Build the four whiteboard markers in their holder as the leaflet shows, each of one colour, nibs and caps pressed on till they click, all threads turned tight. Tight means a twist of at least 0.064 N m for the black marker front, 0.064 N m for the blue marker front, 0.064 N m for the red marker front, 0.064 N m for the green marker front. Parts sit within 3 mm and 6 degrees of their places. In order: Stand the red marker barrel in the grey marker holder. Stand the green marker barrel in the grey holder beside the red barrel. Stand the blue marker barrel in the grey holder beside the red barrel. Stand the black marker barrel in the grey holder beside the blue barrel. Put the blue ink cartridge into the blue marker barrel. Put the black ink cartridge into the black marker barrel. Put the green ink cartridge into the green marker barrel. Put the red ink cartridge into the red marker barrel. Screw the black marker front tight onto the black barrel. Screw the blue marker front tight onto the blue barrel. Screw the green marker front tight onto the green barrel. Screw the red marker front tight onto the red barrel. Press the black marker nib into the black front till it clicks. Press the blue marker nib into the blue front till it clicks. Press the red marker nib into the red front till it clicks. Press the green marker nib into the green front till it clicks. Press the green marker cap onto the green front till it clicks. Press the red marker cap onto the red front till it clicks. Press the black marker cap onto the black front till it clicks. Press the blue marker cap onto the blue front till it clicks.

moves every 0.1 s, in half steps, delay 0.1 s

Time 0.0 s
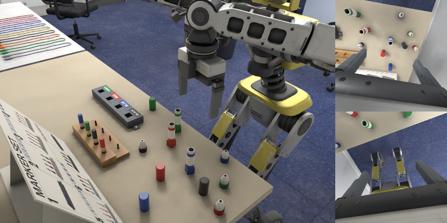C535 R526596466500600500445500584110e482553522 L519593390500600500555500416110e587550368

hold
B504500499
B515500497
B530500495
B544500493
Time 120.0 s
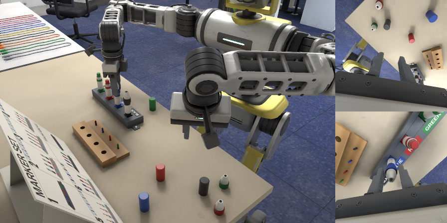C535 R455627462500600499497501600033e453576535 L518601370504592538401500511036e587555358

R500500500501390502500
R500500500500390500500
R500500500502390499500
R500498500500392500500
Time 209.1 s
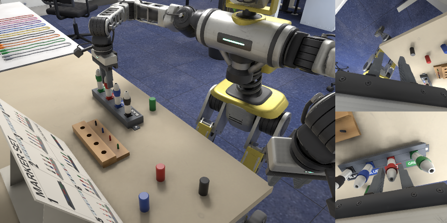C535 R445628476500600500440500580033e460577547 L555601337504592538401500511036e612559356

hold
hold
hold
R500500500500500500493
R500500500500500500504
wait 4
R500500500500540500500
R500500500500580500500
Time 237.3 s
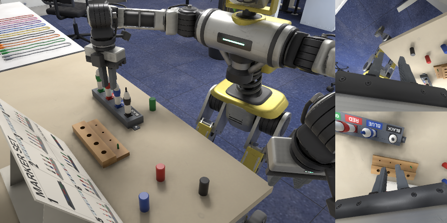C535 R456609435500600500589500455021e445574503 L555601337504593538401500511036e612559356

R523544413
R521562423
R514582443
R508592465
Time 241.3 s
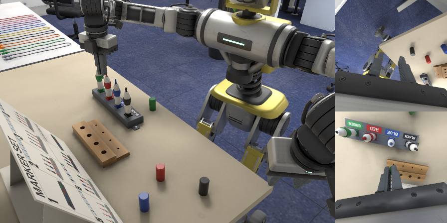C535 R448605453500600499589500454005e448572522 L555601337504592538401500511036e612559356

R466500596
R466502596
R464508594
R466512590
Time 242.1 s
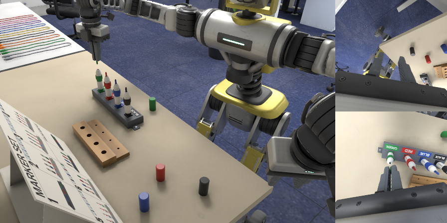C535 R434610490500600500589500454005e465575552 L555601337504592538401500511036e612559356

hold
hold
R499508498
R499516498
R500518500
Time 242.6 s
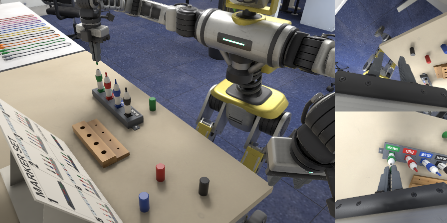C535 R434610491500600500589500454005e465575553 L555601337504592538401500511036e612559356

R502516499498500501500
R500516500
R500516500
R500516500
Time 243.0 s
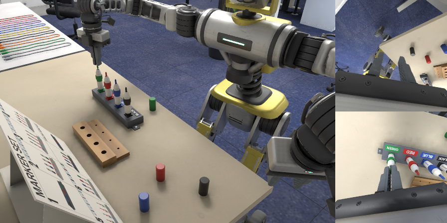C535 R434614490499600499589500454005e466575554 L555601337504592538401500511036e612559356

R500516500
R500516500
R499514498
R500512500
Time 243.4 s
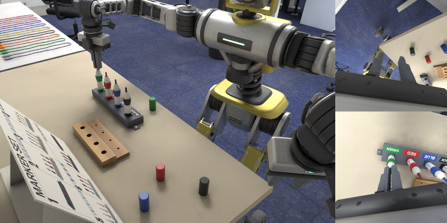C535 R434618490500600499589500454005e467575554 L555601337504592538401500511036e612559356

R500516500
hold
hold
R500504500
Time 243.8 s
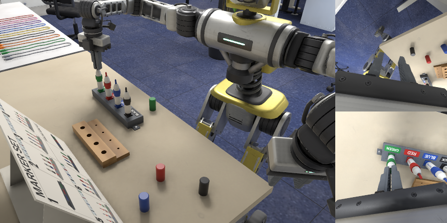C535 R434618490499600499589500454005e467575554 L555601337504592538401500511036e612559356

R501494502
R500492500
hold
R500496500
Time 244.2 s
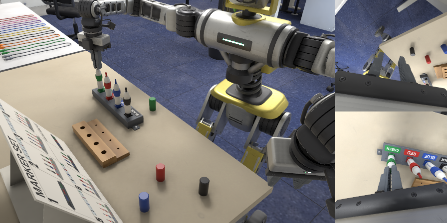C535 R434617490499600499589500454005e467575554 L555601337504592538401500511036e612559356

hold
hold
hold
R500504500
R500508500500500500512
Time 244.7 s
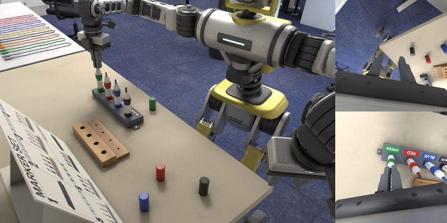C535 R434617490499600499589500454005e467575554 L555601337504592538401500511036e612559356

R500508500
hold
hold
hold
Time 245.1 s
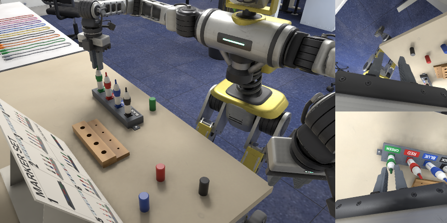C535 R434618490499600499589500454017e467575554 L555601337504592538401500511036e612559356

hold
R500476500
R506452498502498499500
R536450484508490497500
R569462471513482495526
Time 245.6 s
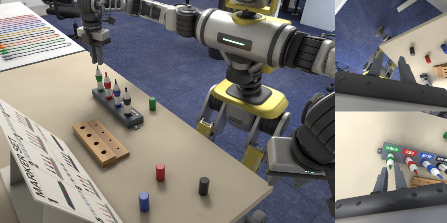C535 R436612490500600500590500456017e466575553 L555601337504592538401500511036e612559356

R587478465515478493500
R592492466515480493500
R594500464515480493500
R594506462513480495500
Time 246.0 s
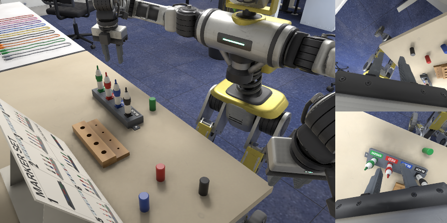C535 R455607482503599512595501470043e460575546 L555601337504592538401500511036e612559356

R594514462515480496500e462492428
R591522464516478495500e460492417
R585536466515478496500e464500409
R578554470515480496500e470506409
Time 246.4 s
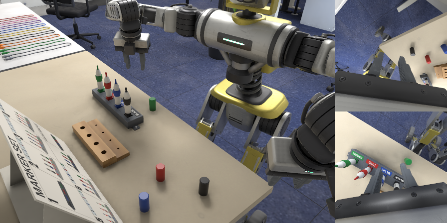C535 R475611474503597524599501486043e451574530 L555601337504592538401500511036e612559356

R560572479515480496500e480506419
R537584486514480499500e485518433
R519578492512484499500e493522455
R508560497509488498500e497512470
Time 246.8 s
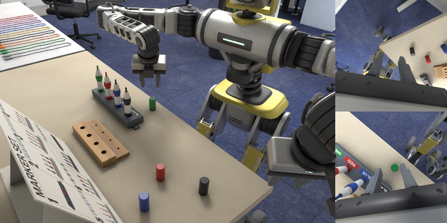C535 R486627470499594535600500501043e446576511 L555601337504592538401500511036e612559356

R503532500
hold
hold
hold
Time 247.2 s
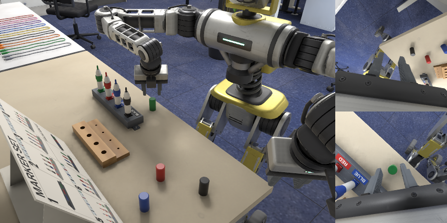C535 R486633470498593538600500505043e445578507 L555601337504592538401500511036e612559356

hold
R500516500
R502532499
R502540499
R500540500
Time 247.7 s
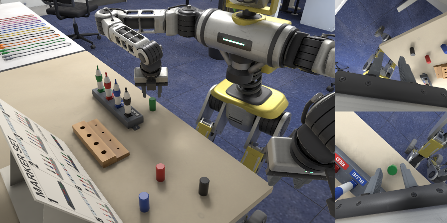C535 R487637470498593538600500505043e445579507 L555601337504592538401500511036e612559356

R500536500
R501528502
R500514500
hold
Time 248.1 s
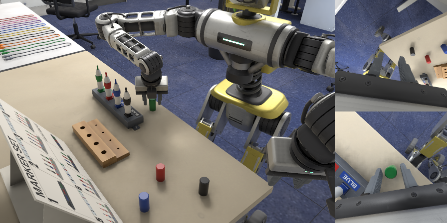C535 R487644470498593538600500505043e445583507 L555601337504592538401500511036e612559356

hold
R500500500500500500474
hold
hold
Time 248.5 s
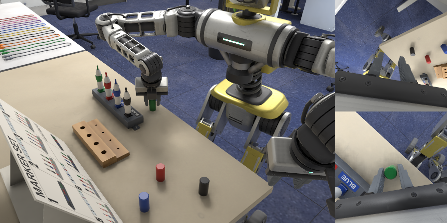C535 R487645470498593538600500505031e445583507 L555601337504592538401500511036e612559356

hold
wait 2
R500474500500496500500
R500446500500490500500
R496420501500482500500e498454497
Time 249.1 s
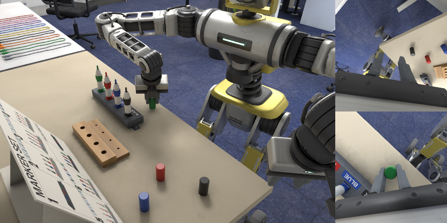C535 R487643470498593538600500506025e445583507 L555601337504592538401500511036e612559356

R488404504500474500500e501428504
R477398510501472502500e506414518
R465402514501470502500e513420536
R446416522502470499500e519440564
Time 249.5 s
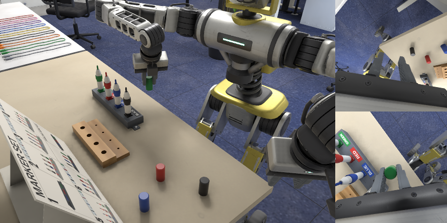C535 R483620471490593536596501526025e446568509 L555601337504592538401500511036e612559356

R427434530502470499500e526462581
R412452533501470502500e525488587
R404468537501470502500e527506583
R398480539501470502500e530512578
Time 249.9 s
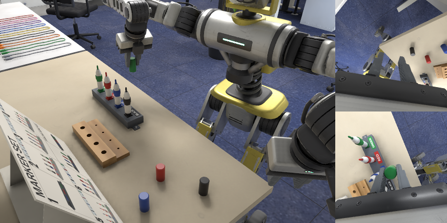C535 R466606478482593532588500548025e451560525 L555601337504592538401500511036e612559356

R398488539501470502500e530518568
R398494539501470502500e528524559
R400498538501470502500e523534546
R415498531501476502500e516534533
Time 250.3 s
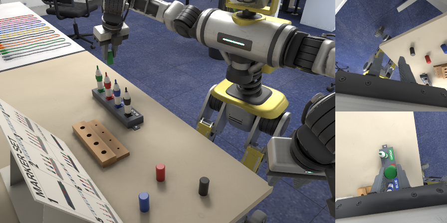C535 R447604485477593528577500564025e458564541 L555601337504592538401500511036e612559356

R437500524501482502500e509530518
R466500512e503516508
R488502504501496502500e502504503
Re501500502
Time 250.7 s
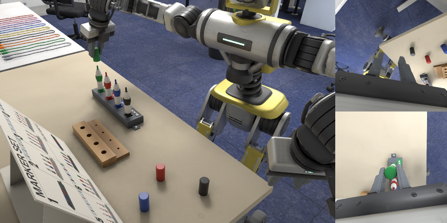C535 R433604490473593525567500574025e460570546 L555601337504592538401500511036e612559356

hold
hold
R498508501
R498516501
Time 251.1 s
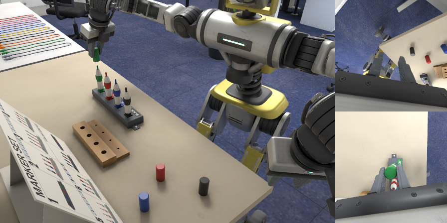C535 R433604490472593525566500575025e460570546 L555601337504592538401500511036e612559356

R498518501
R500520500
R500528500
R500536500
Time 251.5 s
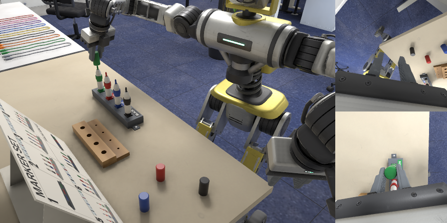C535 R433609491472593525566500575025e460573546 L555601337504592538401500511036e612559356

R500536500
R500532500
R500526500
R500522500
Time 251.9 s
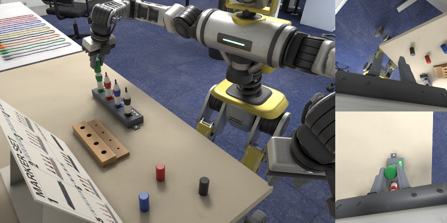C535 R433616491472593525566500575025e461576547 L555601337504592538401500511036e612559356

R500518500
R500514500
R500512500
R500514500
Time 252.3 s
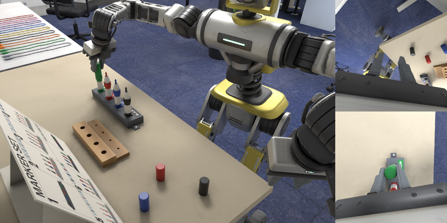C535 R433619491472593525566500575025e461577547 L555601337504592538401500511036e612559356

hold
R498512501
hold
hold
R498502501
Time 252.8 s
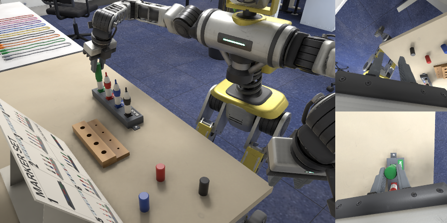C535 R433619491472593525566500575025e461577547 L555601337504592538401500511036e612559356

R498492501
R498490501
hold
hold
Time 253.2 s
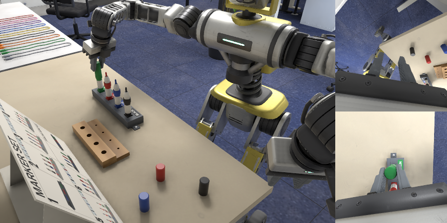C535 R433618491472593525566500575025e461577547 L555601337504592538401500511036e612559356

hold
R500504500
R500508500501500502513
hold
R500502500500500500500
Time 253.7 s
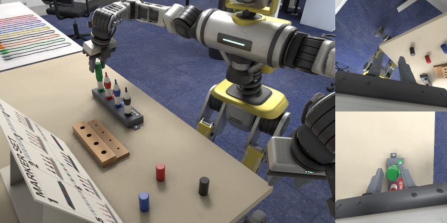C535 R433619491472593525566500575038e461577547 L555601337504592538401500511036e612559356

hold
hold
hold
R500476500
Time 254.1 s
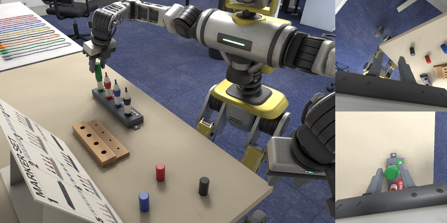C535 R433619491472593525566500575038e461577547 L555601337504592538401500511036e612559356

R502452496
R516446475499500498500e486456478
R530450448496500495504e476444460
R542468427495500494500e472438445
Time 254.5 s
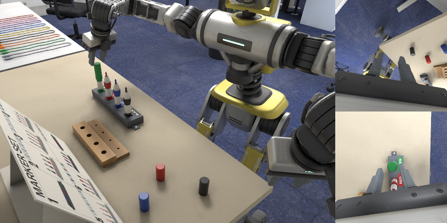C535 R434611489472593525567500575038e459572545 L555601337504592538401500511036e612560356

R549484416495500494500e475430436
R551492412493500495500
R551496412492500493500
R551498412494500492500
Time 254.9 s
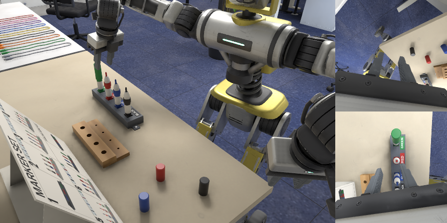C535 R446606468477595521566500575042e454558531 L555601337504592538401500511036e612559356

R551498412495500494500
R551498412493502495500e497458416
R551500412492502493500e503462416
R551502412492500493500e507470415
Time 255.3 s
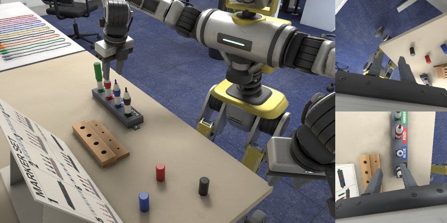C535 R457605449482597517567499574042e452548512 L555601337504593538401500511036e612559356

R549502411492500493500
R549504411493500495500
R548506412493500495500
R548506412492500493500
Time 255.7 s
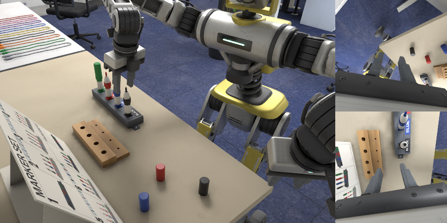C535 R469606429486598513567499575042e454543493 L555601337504593538401500511036e612559356

R548508412492500493500e525496422
R549512413493500495500
R549514413493500495500
R548518412493500495500
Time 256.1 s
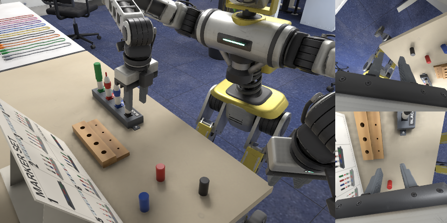C535 R480609410491599509566499575042e459543474 L555601337504593538401500511036e612559356

R546524416493500495500
R545536419493500495500
R540548425493502495500
R532564437491502495500
